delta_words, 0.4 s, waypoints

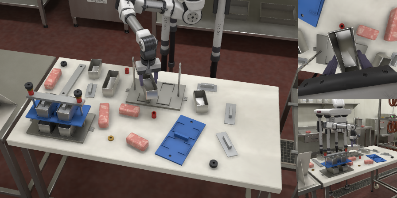R -13 1188 1355, 0 100 -1, -97 -1 -24, 58. Base. Camera 2140, -1 69 72, 100 1 0

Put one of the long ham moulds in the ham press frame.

R right 3 down 23 away 65 cw 18 close 12 B500500500
